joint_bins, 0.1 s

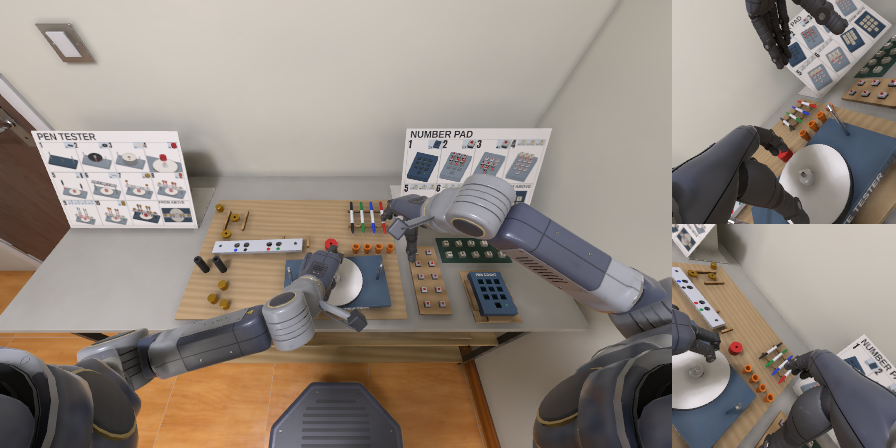R joints 56 68 -82 122 50 -79 40, 438 -139 212, 0 0 -100, 94 34 0, 96, tips 15 -12 123, 21 106 124, 4 106 125, -13 107 122, -28 104 102. L joints 49 35 -115 121 -14 -76 63, 389 11 109, 26 -7 -96, -92 27 -27, 81, tips 15 3 124, 24 -91 125, 6 -95 125, -10 -40 66, -21 -39 60. Torso joints 619. Base. Head 0 52. Camera 108 -1 674, 62 0 -79, 0 -100 0

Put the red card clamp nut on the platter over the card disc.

128 128 128 128 128 128 128 255 128 128 128 128 128 128 128 128 128 128 128 128 128 128 128 118 132 148 116 148 134 117 173 128 128 128 128 130 128 128 131 128 128 128 128 128 128 128 128 128 128 128 128 128
